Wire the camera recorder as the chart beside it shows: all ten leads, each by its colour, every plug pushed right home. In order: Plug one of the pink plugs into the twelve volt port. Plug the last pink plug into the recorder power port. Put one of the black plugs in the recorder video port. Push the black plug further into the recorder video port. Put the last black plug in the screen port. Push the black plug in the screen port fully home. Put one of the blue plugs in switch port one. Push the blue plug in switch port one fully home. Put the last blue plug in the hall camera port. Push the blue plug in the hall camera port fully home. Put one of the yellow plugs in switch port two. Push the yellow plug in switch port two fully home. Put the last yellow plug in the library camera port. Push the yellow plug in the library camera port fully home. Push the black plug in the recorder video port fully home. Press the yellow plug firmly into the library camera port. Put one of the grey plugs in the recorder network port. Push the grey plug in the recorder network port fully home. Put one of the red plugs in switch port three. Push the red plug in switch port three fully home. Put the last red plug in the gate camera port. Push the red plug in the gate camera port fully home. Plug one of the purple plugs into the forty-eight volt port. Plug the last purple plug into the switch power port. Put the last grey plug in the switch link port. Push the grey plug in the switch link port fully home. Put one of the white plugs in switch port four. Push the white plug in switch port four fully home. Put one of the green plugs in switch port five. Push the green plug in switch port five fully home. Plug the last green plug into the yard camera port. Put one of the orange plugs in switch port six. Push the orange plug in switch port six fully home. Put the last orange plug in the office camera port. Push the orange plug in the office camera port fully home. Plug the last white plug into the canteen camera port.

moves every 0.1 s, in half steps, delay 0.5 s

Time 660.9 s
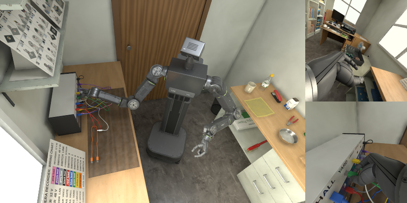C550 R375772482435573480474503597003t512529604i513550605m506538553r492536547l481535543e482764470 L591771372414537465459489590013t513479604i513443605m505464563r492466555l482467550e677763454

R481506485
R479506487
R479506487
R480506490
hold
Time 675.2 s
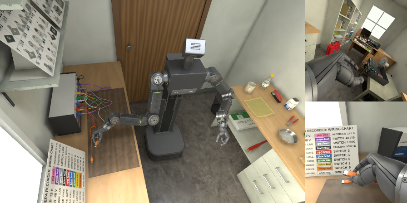C550 R426776394489573432401499516003t513528604i514549605m505538553r491536547l482535543e520774441 L638771394437537432424489564013t513479604i513443605m505464563r492466555l482467550e681764505

R490484639500552500500
R489486638500552500500
R488486639500554500500e501478472
R488486639500554500500e495474466
R489486638500554500500
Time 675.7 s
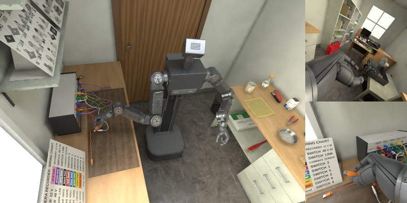C550 R424765417467573439412500547003t513528604i514549605m505538553r491536547l482535543e524772437 L638771394437537432424489564013t513479604i513443605m505464563r492466555l482467550e681764505

R488490639500552503500
R483494638500548503500e462480477
R478502639499542504500e451486486
R473510637497536506500
R469518636498530509500
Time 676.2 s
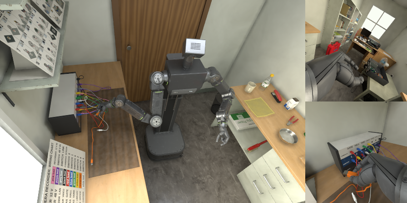C550 R422762442450572452431500572003t513528604i514549605m505538553r491536547l482535543e524770435 L638771394437537432424489564013t513479604i513443605m505464563r492466555l482467550e681763505

R465522638498528509500
R462524638498526509500
R462524638496526510500e438524554
R462524635498524511500e441526563
R461526629498524511500e446528572
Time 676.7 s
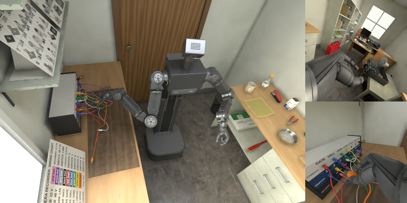C550 R417763472435569469457500590003t513528604i514549605m505538553r491536547l482535543e514768433 L638771394437537432424489564013t513479604i513443605m505464563r492466555l482467550e681764505

R457526617498520509500e446522569
R447530598497514506500
R439534574497508500500
R429540552
R424544537497500494500
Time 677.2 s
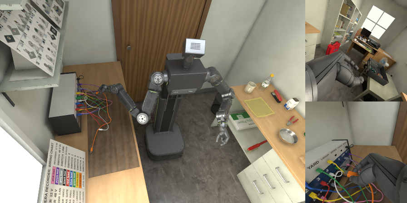C550 R410767496427565478471500596003t513528604i514549605m505538553r491536547l482535543e504772441 L638771394437537432424489564013t513479604i513443605m505464563r492466555l482467550e681763505

R421544528497498494500
R422544524497496494500
R425542524497496494500
R435536522498496496500
R448526515497496497500
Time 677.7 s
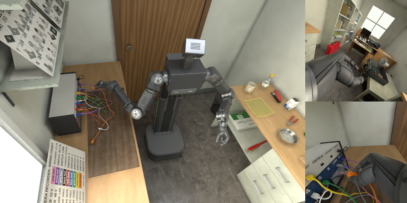C550 R397775513425563482478502598003t513528604i514549605m505538553r491536547l482535543e491774455 L638771394437537432424489564013t513479604i513443605m505464563r492466555l482467550e681763505

R467516510t502513496i501490497r500501500
R482508505
hold
hold
hold
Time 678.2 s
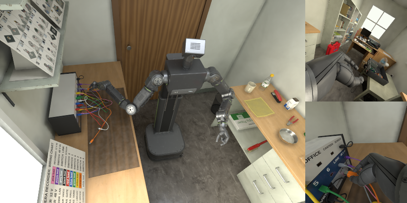C550 R384783517427565479476504597003t513528604i514549605m505538553r491536547l482535543e483772461 L638771394437537432424489564013t513479604i513443605m505464563r492466555l482467550e681763505

Rt501511496i502488496
hold
hold
hold
hold
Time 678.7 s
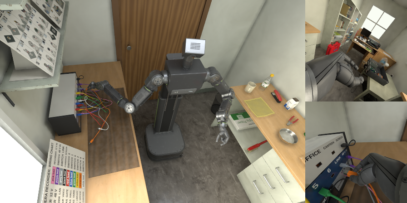C550 R381784518428565478475505597003t514529604i513551606m505538553r491536547l482535543e480770464 L638771394437537432424489564013t513479604i513443605m505464563r492466555l482467550e681764505

hold
hold
R496502499504500498500
R488504495508498494500t499511496i502487495
R477510490515496489500
R467514486521494486500
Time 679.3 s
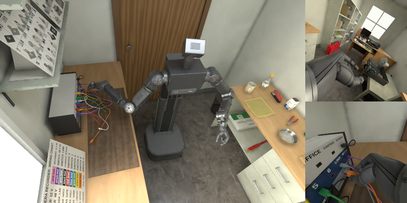C550 R381784518428565478475505597003t514529604i513551606m505538553r491536547l482535543e480770464 L638771394437537432424489564013t513479604i513443605m505464563r492466555l482467550e681764505

R461516484522494488500
R461516484519496488500
R465514485512496492500
R471510487507498495500
R480506490
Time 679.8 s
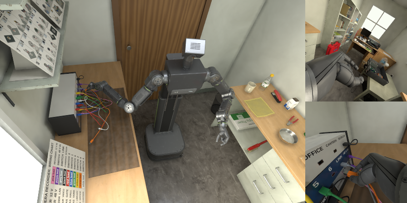C550 R378786516431570481474500596003t513528604i513550605m505538553r491536547l482535543e478769464 L638771394437537432424489564013t513479604i513443605m505464563r492466555l482467550e681764505

R486502495
hold
hold
hold
hold
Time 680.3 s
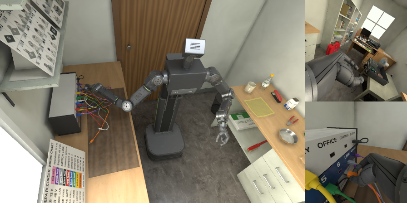C550 R371789514436575486471493595003t513528604i513550605m505538553r491536547l482535543e474767465 L638771394437537432424489564013t513479604i513443605m505464563r492466555l482467550e681764505

hold
hold
hold
hold
hold
R501498501501504501500
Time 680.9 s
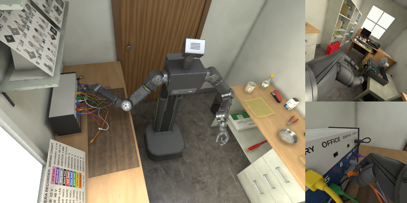C550 R370789513436575486471493595003t513528604i513550605m505538553r491536547l482535543e473766465 L638771394437537432424489564013t513479604i513443605m505464563r492466555l482467550e681764505

R500498500500508503500
R499498499
R494500497
R491500498
R490500499
R492498500
R494498500
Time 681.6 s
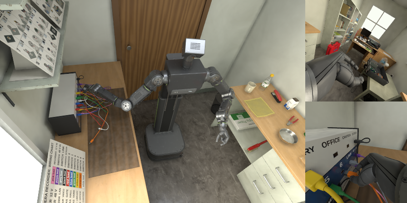C550 R370789513435575488473492596003t513528604i513550605m505538553r491536547l482535543e473766465 L638771394437537432424489564013t513479604i513443605m505464563r492466555l482467550e681764505

R494498500
hold
R496498499
hold
R496500499
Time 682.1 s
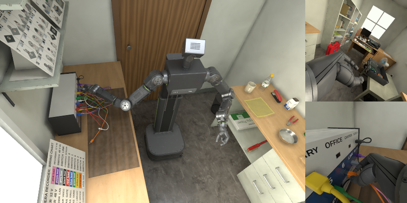C550 R368789512434575489475492596003t513528604i513550605m505538553r491536547l482535543e472764464 L638771394437537432424489564013t513479604i513443605m505464563r492466555l482467550e681764505

hold
R497500500
hold
hold
R493500499t503520492i504480492m500500501l500500501
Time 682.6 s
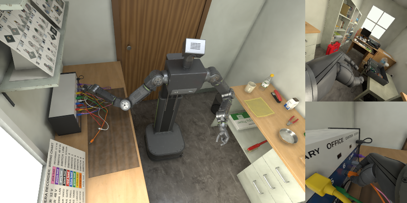C550 R367789512434575489475492596003t512528604i513550605m505538553r491536547l482535543e471764465 L638771394437537432424489564013t513479604i513443605m505464563r492466555l482467550e681764505

R490500496t504530485i506471484
R487502494t505532483i507468482
R485502492i507468481m500500499
R484504491l500500499
R484504491
R482504490
R479506487
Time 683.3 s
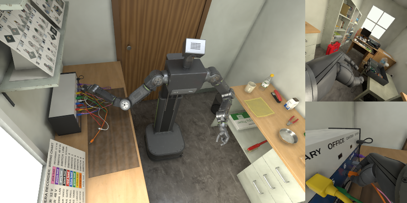C550 R366789512434574489475492596001t512530603i513550605m505538554r491536547l481535544e470763465 L638771394437537432424489564013t513479604i513443605m505464563r492466555l482467550e681764505

R478506486
R477506487
R478506488
hold
hold
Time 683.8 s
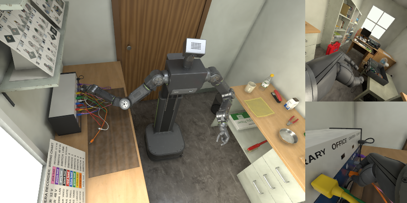C550 R365789511434575489475492597001t510531603i513551605m505538553r491536547l481535543e469762465 L639771394437537432424489564013t513479604i513443605m505464563r492466555l482467550e681764505

hold
hold
R496502496t509525487i507468482
R501500501t506518493i504476490
R501498501t502506498i501491498
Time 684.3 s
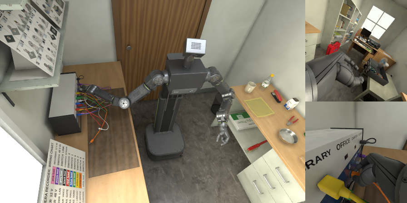C550 R364789511434575489475492597000t507532602i513552606m505538553r491536547l481535543e468761465 L639771394437537432424489564013t513479604i513443605m505464563r492466555l482467550e681764505

Rt499500500i499500500
Rt499499500i499501500
R500500500t500498500i500501500
Rt500498499i500501499
Rt501494500i500504499m500500501r500499501l500500501
Rt503493501m500500502r500500503
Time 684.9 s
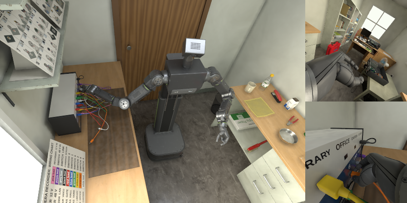C550 R364789511434575489475492597002t508532602i513553606m505538553r491536547l481535543e469762465 L638771394437537432424489564013t513479604i513443605m505464563r492466555l482467550e681764505

Rt504494502i500501500m500499506r500499504l501498504
Rt504496502m500500505l501499503
R504498501t503498501r500498504l501499504
R514500505m500501503r500499504l500500503
R526500510m500500502r500499503l500499503
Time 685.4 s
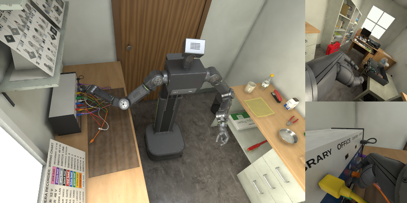C550 R364789510434575489475492596010t508526603i512558605m505538554r491536548l481535543e469762465 L638771394437537432424489564013t513479604i513443605m505464563r492466555l482467550e681764505

R535502515
R538506515m500500502r500500501
R529504513
hold
R507500504m500499501
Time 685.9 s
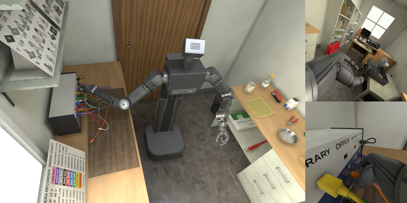C550 R365789511434574489475492596013t512522604i512558606m506537560r491534554l482533549e470763465 L638771394437537432424489564013t513479604i513443605m505464563r492466555l482467550e681764505

Rt500502500i500496499
Rt500504501i500494500
Rt500504500
Rt500504500i500495500
Rt500506500i501494500
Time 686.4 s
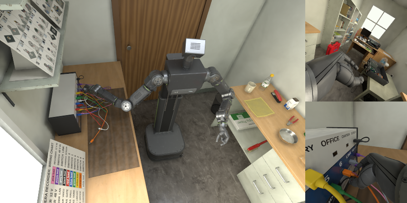C550 R370790513434574489474492596013t512522604i512557606m506537562r491534555l482532550e473766464 L638771394437537432424489564013t513479604i513443605m505464563r492466555l482467550e681764505

Ri501494500
Rt500505500i501494500
Rt501505500i501494500
Rt500506500i501494499
R496498499t500506500i501493498
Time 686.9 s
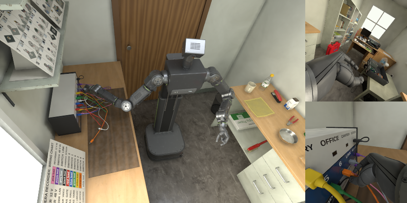C550 R370790513434575489475492596003t512527605i513550606m506536562r491534555l482532550e473766464 L638771394437537432424489564013t513479604i513443605m505464563r492466555l482467550e681764505

R491500495t500508499
R488500492t501508498i501492498
R487502491t503513495i502487495m500500498r500500498l501501499
R485502489t504518493i503481492m500500497l501501498
R484502488r500500498
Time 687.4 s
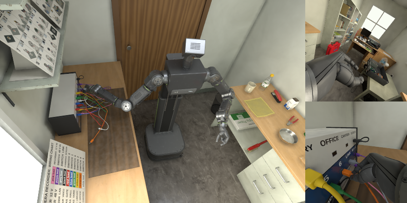C550 R370790513434575489475492596000t512532606i514545606m506536562r491534555l482532550e473766464 L638771394437537432424489564013t513479604i513443605m505464563r492466555l482467550e681764505

R482502490m500500497r500500498l501500498
Rm500500497r500500498l500500498
Rr500500498
Rm500500497r500500498l500500498
Rr500500498
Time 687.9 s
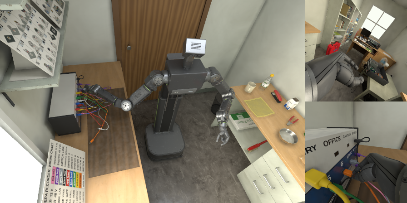C550 R369789512434575489475492597000t509536604i514544606m506536560r492534553l482533548e472765463 L638771394437537432424489564013t513479604i513443605m505464563r492466555l482467550e681764505

Rm500500498r500500498l500501498
Rm500501498r500501498
Rr500501498
R491504495l500501499
R496502496m500501499r500501499
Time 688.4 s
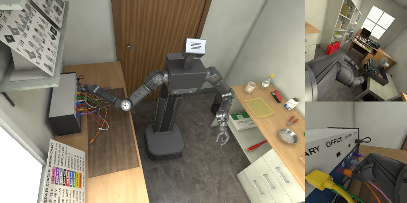C550 R369789512434575489475492597000t510536604i514544606m506536556r492534551l482533545e472764463 L638771394437537432424489564013t513479604i513443605m505464563r492466555l482467550e681764505

R497500497r500501499
R499500499
R500500500t504513495i502483493m500499501
Rt503503498i500494497m500499504r500499503l501498502
Rt503492500i499507500m500498506l501498505
Rt502488500i498512500m500500505r500499506l501498506
Rt503488500i499510499m500500505r500499505
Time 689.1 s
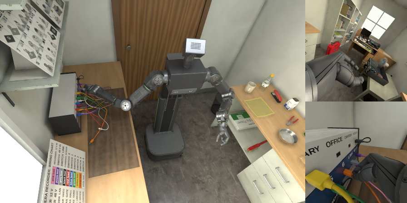C550 R369789512434575489475492597000t510536604i514544606m506538553r492536548l482535543e472764463 L638771394437537432424489564013t513479604i513443605m505464563r492466555l482467550e681764505

Rt501493500i499509499m500500502l500500502
R500498503t500497500i499507499m500500502l500500501
Rm500500502r500500501
R504496504i500499500
R510494504i500497501
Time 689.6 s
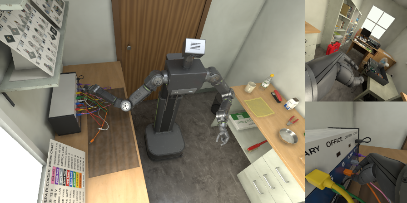C550 R369789511434575489475492596004t512528604i513551606m506537559r492534552l482533548e472764463 L638771394437537432424489564013t513479604i513443605m505464563r492466555l482467550e681764505

R513492504t500501500
R513490506
R515488511
R519484515i500499500
R525478517e513512504
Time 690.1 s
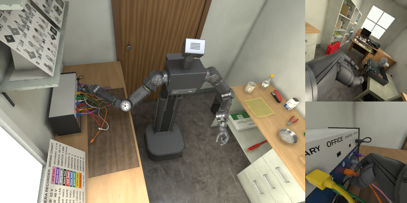C550 R368789512434574489475492596013t513523604i512559604m506537562r492534555l482533550e472764463 L638771394437537432424489564013t513479604i513443605m505464563r492466555l482467550e681764505

R529474518
R535468521
R542462522
R552454523
R559448524
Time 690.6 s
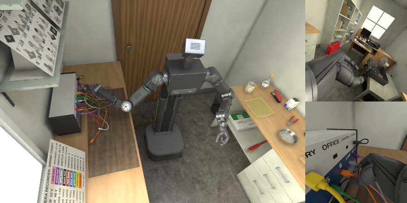C550 R371787513434575489475492596010t513524604i513556605m506537562r492534555l482533550e474766463 L638771394437537432424489564013t513479604i513443605m505464563r492466555l482467550e681764505

R568444521
R574442513
R578444500
R579448487
R570456482
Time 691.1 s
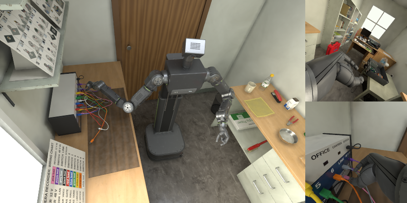C550 R379780517434574489475492596010t513523604i513555605m506537562r492534555l482533550e478769462 L638771394437537432424489564013t513479604i513443605m505464563r492466555l482467550e681763505

R557468481e529510480
R539478487e521508489
hold
hold
hold
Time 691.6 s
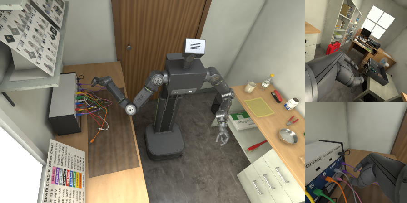C550 R393770518434574489475492596010t513524604i513555605m506537562r492534555l482533550e483771459 L638771394437537432424489564013t513479604i513443605m505464563r492466555l482467550e681764505

hold
hold
hold
hold
R506500487499496501500t500498500i500502500
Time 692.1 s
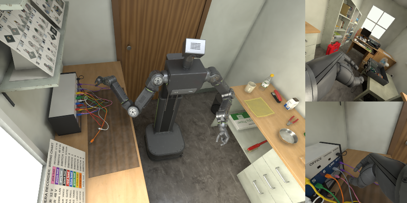C550 R400765516434574489475492596010t513524604i513555605m506537562r492534555l482533550e487772457 L638771394437537432424489564013t513479604i513443605m505464563r492466555l482467550e681763505

R512500468497490503500
R522502437493480505500i500501500
R531504409489472506500
R538504383488464508500
R541506370485458508500e582516466
R540510363486454506500e583514467
R538518362488452505500e575496449
R534528364492450500500e566480433
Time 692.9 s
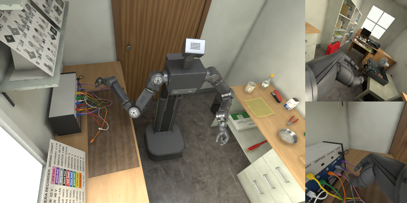C550 R402766511434573485471493595013t513522604i513557605m506537562r492534555l482533550e489773455 L638771394437537432424489564013t513479604i513443605m505464563r492466555l482467550e681763505

R527536365494450500500e561480444
R524542366499448499500
R521546369501448499500
R521548369501446499500
R520548370501446499500
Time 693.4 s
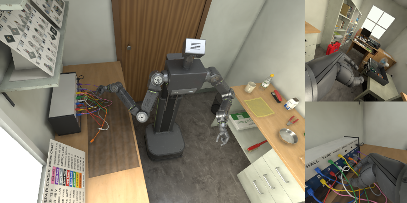C550 R410768483439568459443499582013t513522604i513557605m506537562r492534555l482533550e507774444 L638771394437537432424489564013t513479604i513443605m505464563r492466555l482467550e681764505

R519550372500448497500
R515554379503454497500
R507560396503462497500
R500566414506470497500
R492568434507480498500
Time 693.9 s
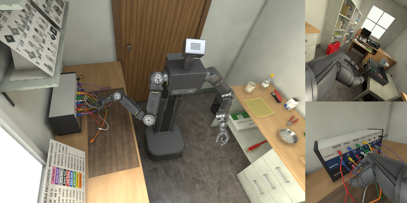C550 R415775458455569443421500561013t513522604i513557605m506537562r492534555l482533550e516774441 L638771394437537432424489564013t513479604i513443605m505464563r492466555l482467550e681764505

R489566450508488497500
R488556465507494498500
R490542478506496497500
R494524489
hold
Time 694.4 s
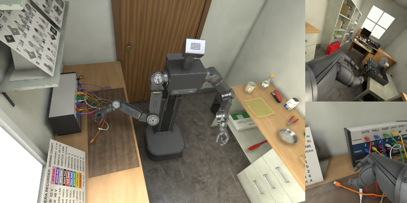C550 R418788433477571434406500533013t513522604i513557605m506537562r492534555l482533550e522776443 L638771394437537432424489564013t513479604i513443605m505464563r492466555l482467550e681764505

R499504499
hold
hold
hold
hold
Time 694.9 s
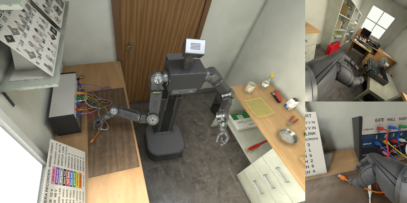C550 R416797427481574436404501529013t513522604i513557605m506537562r492534555l482533550e521776444 L638771394437537432424489564013t513479604i513443605m505464563r492466555l482467550e681764505

R496506496501504501500t500499500i500501500
R491514489501506501500
R485530475503512503500
R477544466502518504500
R472554456502522504500
R469558453502522504500
R472556456503520503500
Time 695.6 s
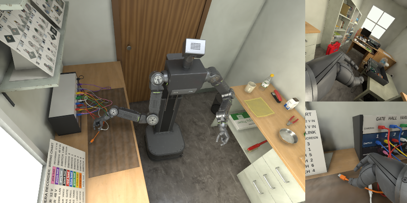C550 R416798426480574436405500530013t513521604i513557605m506537562r492534555l482533550e521776443 L638771394437537432424489564013t513479604i513443605m505464563r492466555l482467550e681764505

R477552463503516503500
R484546472
R489538482501506501500
R494528489
R497520494
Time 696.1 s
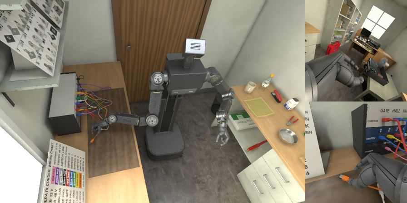C550 R410808419471574440409498541014t512521604i513558605m506537562r492534555l482533550e519771437 L638771394437537432424489564013t513479604i513443605m505464563r492466555l482467550e681764505

hold
hold
hold
Rt500503500i500497500
Rt500505500i500495500
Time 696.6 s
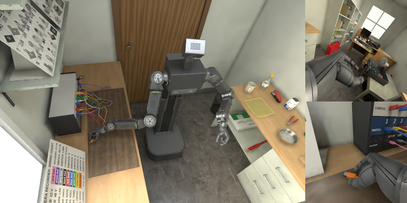C550 R407816414467575443412496547014t512521604i513558605m506537562r492534555l482533550e515769434 L638771394437537432424489564013t513479604i513443605m505464563r492466555l482467550e681763505

Rt500505500i500495500
Rt500504500i500494500
Rt500504500i500494500
Rt500504500i501494500
Rt500502500i500496499
Rt501508498i502491497m500500499r500500499l500500499
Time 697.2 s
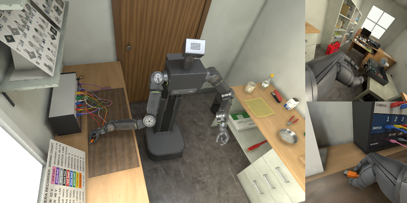C550 R407817413467575443412496547009t513524604i513554606m506537562r492534555l482533550e515769434 L638771394437537432424489564013t513479604i513443605m505464563r492466555l482467550e681764505

Rt501513496i502486495m500500497r500500497l500500498
Rt501514496i502485495
Rm500500497l501500498
Rm500500497r500500498l501501498
Rt501514496r500500498
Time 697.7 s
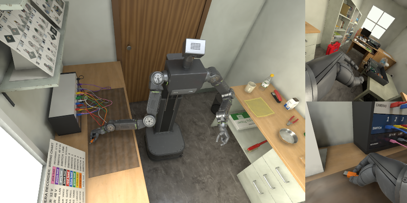C550 R407817413467575443412496547005t513526605i513550606m506537562r492534555l482533550e515769434 L638771394437537432424489564013t513479604i513443605m505464563r492466555l482467550e681764505

hold
Rm500500497r500500498l500500498
hold
hold
R500494503t501515495m500500498r500501498l500500498
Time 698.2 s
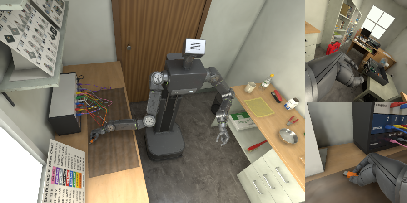C550 R407817413467575443412496547003t513527605i513548606m506537557r492534551l483533546e515769434 L638771394437537432424489564013t513479604i513443605m505464563r492466555l482467550e681764505

R503484503
R507468507500504500500
R511450512499508501500
R518430525497518500500i503485495m500501499r499501499l500501500
R526416534496526499500
R532402548496538499500
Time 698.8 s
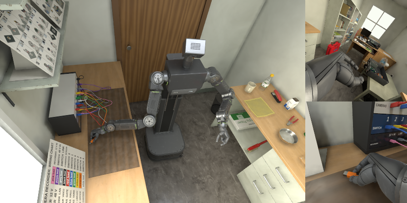C550 R407817413467575443412496547003t512527605i513549606m506537554r492534548l482533544e515769434 L638771394437537432424489564013t513479604i513443605m505464563r492466555l482467550e681764505

R536396556494544500500
R537392563494550500500
R536394570494550500500
R531402582494548503500
R523412596495544506500
